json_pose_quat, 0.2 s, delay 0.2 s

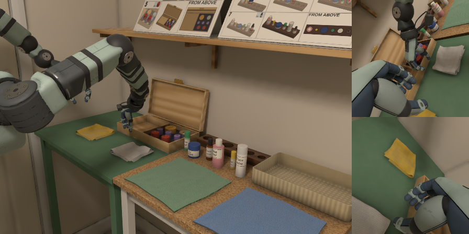R 591 -73 877, 0 0 -100, 44 90 0, 33, tips 12 16 104, 17 62 106, 3 63 105, -10 63 102. L 471 61 1001, 9 -7 -99, -75 66 -11, 31, tips 13 -17 104, 17 -61 105, 3 -61 105, -11 -61 102. Base. Camera -359 -899 1339, 81 50 -32, 53 -85 1
{"right": {"position": [0.591, -0.073, 0.877], "rotation": [0.002, 0.224, 0.974, 0.002], "gripper": 0.033, "thumb": [0.012, 0.016, 0.104], "index": [0.017, 0.062, 0.106], "middle": [0.003, 0.063, 0.105], "ring": [-0.010, 0.063, 0.102]}, "left": {"position": [0.471, 0.061, 1.001], "rotation": [0.025, -0.411, 0.910, -0.051], "gripper": 0.031, "thumb": [0.013, -0.017, 0.104], "index": [0.017, -0.061, 0.105], "middle": [0.003, -0.061, 0.105], "ring": [-0.011, -0.061, 0.102]}, "base": [0.000, 0.000, 0.000]}

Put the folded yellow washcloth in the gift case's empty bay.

{"right": {"position": [0.607, -0.068, 0.880], "rotation": [0.001, 0.270, 0.963, 0.001], "gripper": 0.034}, "left": {"thumb": [0.012, -0.017, 0.104], "index": [0.017, -0.062, 0.105], "middle": [0.003, -0.060, 0.106], "ring": [-0.010, -0.061, 0.102]}}
